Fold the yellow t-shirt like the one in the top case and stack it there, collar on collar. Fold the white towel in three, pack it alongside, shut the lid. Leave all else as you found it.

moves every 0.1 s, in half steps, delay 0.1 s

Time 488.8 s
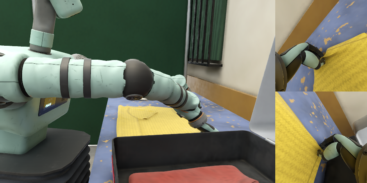C511 R565584415500599488600500501001t514539598i517550602m504553603e496514366 L585584542500600500400500491000t514461599i517450603m503447603e494533515

R496500500t500496503i500499501m500501501 Lt499506503i500500501m500498502
Rt499485505i500506502m500505502 L494502499t498515505i500494502m500495502
R498502499t499482505i500508502m500506502 Lt498518505i500492502m500494502
Rt499483503i501509502 Lt499517503i500490502m500493502
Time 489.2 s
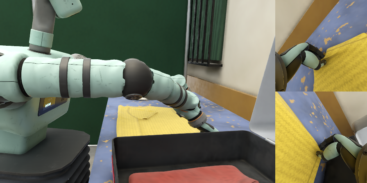C511 R564584415500599488600500501014t513528603i517553604m504557605e496514366 L585584542500600500400500491013t513471603i518447604m503445604e494533514

R498504499t499486502i501509502 Lt500514502i500491502m500494502
Rt500489501i501508501 Lt500511502i500493502
Rt501491501i501508501 Lt500509501i500494501
R498504499t501505500i500500501m500499500 Lt500499500i500499500m500499500
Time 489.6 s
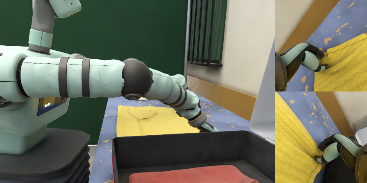C511 R564584415500599488600500501029t512517604i518559605m504559605e496514367 L585583542500600500400500491029t512482605i517440606m503440605e494532514

Rt502521495i499489498m500494498 Lt501484497i500509498m500504499
Rt504534487i499480493m500490496 Lt503471490i500518494m500509497
Rt505535483i499477490m500488495 Lt505462482i499525490m500513495
Ri500484493m500491497 Lt504472485m500511496
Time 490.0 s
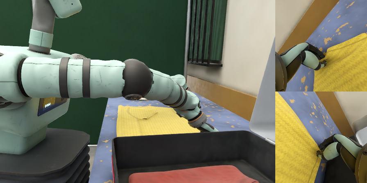C511 R565584416500599488600500501000t513537600i516549602m504550602e496514366 L585584542500600500400500491001t513464600i516452602m503449602e494533514

Rt504522488 Lt504478488
Rt504523487i500482492m500494498 Lt505477487i503517493m501505499
R498502499t503524486m500492497 L494504499t506477486i503518492m501506498
R498504499t503523487i494484493m500491497 Lt505476486i503519492m501507498
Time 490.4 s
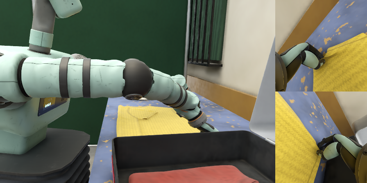C511 R564584416500599488600500501000t513538600i520548603m503550603e496514366 L585584542500600500400500491000t512462600i515451603m504451602e494533514

Rt503520490i497484494m501492498 Lt504477487
Rt502516493i496487495m501493498 Lt504480490i501517494
Rt501512495i494492497m500495498 Lt503483492i502515495m500504499
Rt502518492i494489496m500492497 Lt504476486i501520491m500508497
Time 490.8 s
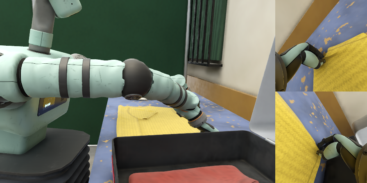C511 R564584416500599488600500501000t512537601i519547604m504550604e496514367 L585584542501600500400501491000t514463601i517451604m504452603e494532514

Rt504517492i497487495 Lt504474485i499521490
Rt506526485i498481490m500489495 Lt504473483i499522489m500509496
Rt507528483i499479489m500488494 Lt504472483
Rt507529482 L495506497t504472482i499523488m501508496
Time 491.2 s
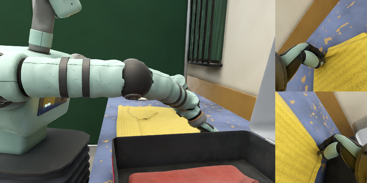C511 R564584416500599488600500501000t510537602i517546604m503549605e496514367 L585584542501600500400501491000t514463602i517452604m503454603e494532514

Ri499478488 L495504497m501508496
R499504497m502487494
L495506497
Lt504471482
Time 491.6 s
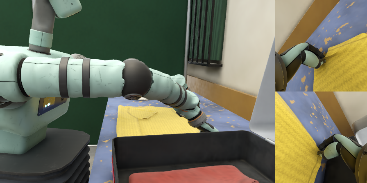C511 R564584416500599488600500501000t511537602i518546604m505549605e496514366 L585584542501600500400501491000t514463602i517452604m504454603e494533514

hold
Lm500509496
hold
Li499524488
hold
R497500498 L495498497
R495494497 L490484496t504470481m501509495
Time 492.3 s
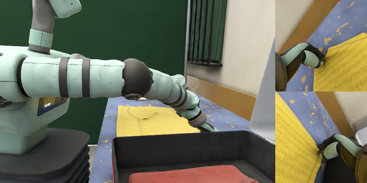C511 R564584416500599488600500501000t511537602i518546604m505549605e496514366 L585584542500600500400500491000t514463602i517452605m503455604e494533515

R494488499 L485468498500500500500i499524487
R490482496 L479454496
R488478497 L475450494
R488478497501502498500t507529481 L474450496
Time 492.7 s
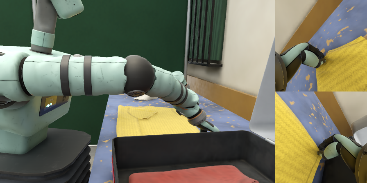C511 R563581416500599488600500501000t511537602i518547604m505549605e496510365 L582576542500600501400500491000t514462602i518452605m505455604e487533523

R488478497 L472452497498500499500i498525487
R486480496 L470452496
R486478496 L465450495m499510495
R483478497503500499500 L461448495499500497500
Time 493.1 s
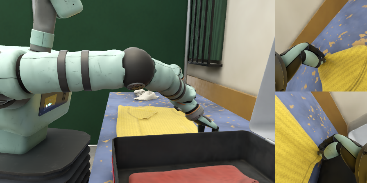C511 R561577415501599488600499500000t511537602i518547604m505549605e496506363 L576566541501600500400501491000t514462602i519452605m503455603e479530531

R480478497 L456448495
R480478495 L451450496t504470480i497526486
R477480495 L447454495
R476482497500500500500 L444456496m502506497
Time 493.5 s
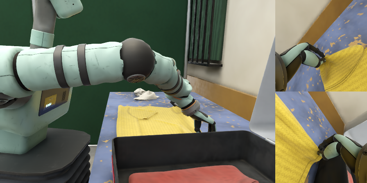C511 R557572415501599490600499500000t511537602i518547604m505549605e495501359 L566556540502600501400502491000t514461602i519452605m502459602e468524539

R476482497 L439460496498500499500
R474482496 L435464495
R473486495501500498500 L432468496
R472488497 L433474494498500499500e441438513
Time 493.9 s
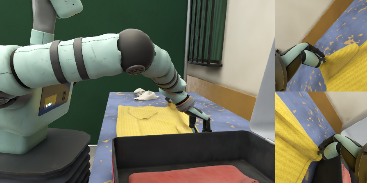C511 R552569414502599490600498500000t511537602i518547604m505549605e495497357 L552548539503600501400503491000t514461602i519452605m503459602e454511545

R474490496 L434482493e446474512
R472494497 L430490492
R472496497502500501500 L426494495
R472496497 L427498497500502500500
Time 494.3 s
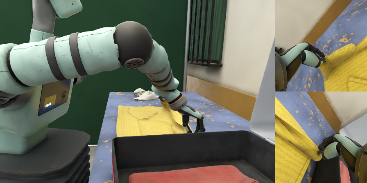C511 R546568414502600491600498500000t511538602i518547604m505549605e494494354 L538546537504600500401504491000t514461602i519452606m503459602e440514548

R472498497501500498500 L427504497
R472502497 L429510497500500500500
R473506495 L434518497
R474508496 L437524496500498500500
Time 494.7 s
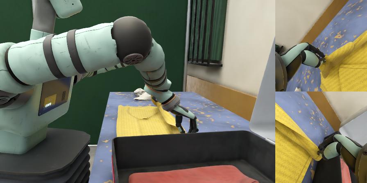C511 R540569413503600491600497500000t511538602i518547604m505549605e494493353 L523549537506600501400506492000t514461602i519452606m503459602e427526549

R476508497 L441528497
R479510496 L445532497498500499500
R480512495503500499500 L448536497
R480514497 L454538495
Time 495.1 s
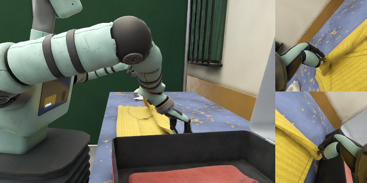C511 R536572413503600492600497500000t511538602i518547604m505549605e494493352 L511557536507600500401507491000t514461602i519452606m503459602e415535546

R483514497 L458538496500500500500
R485514498 L464540497
R485514498 L469540497
R488514497501500498500 L472540497500500500500
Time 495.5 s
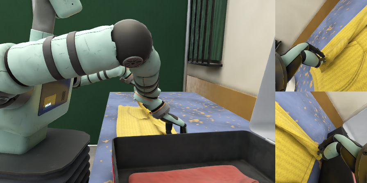C511 R532576413503600492600497500000t511537602i518547604m505549605e494495352 L503567535507600500401507491000t514461602i519452606m503459602e406542542

R489512498 L477538495
R490512496 L480536497e482534480
R492512498 L482534498
R494512499 L485532498
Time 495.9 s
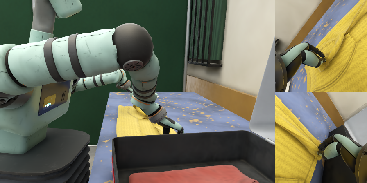C511 R531579413504600493600496500000t511537602i518547604m505549605e495497353 L499576535507600500401507491000t514461602i519452606m503459602e401549537

R494508499 L490526496501500498500
R497502498501500498500 L495512497
hold
R498498499
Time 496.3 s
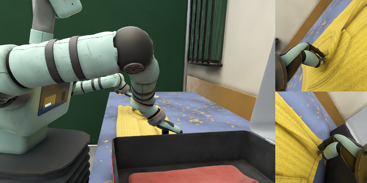C511 R530581413505600493600495500000t511537602i518547604m505549605e495498353 L498579534508600501401508491000t514461602i519452606m503459602e399552535

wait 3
L500498500
L502498501
hold
hold
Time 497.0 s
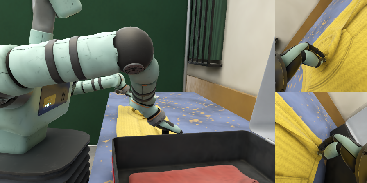C511 R530581413505600493600495500000t511537602i518547604m505549605e495498353 L498580535508600501401508491000t514461602i519452606m503459602e399552535

hold
R498496499501500503500t507527484i498479489m499488494 L498496499499500502500t503472483i497525487
Rt504515493i499488495m499493497 L500496500500500504500t501484492i498516493m501501499
R501496498502500504500t502497501i499500500m498501499 L500496500500500507500t499504501i499502499m501492502
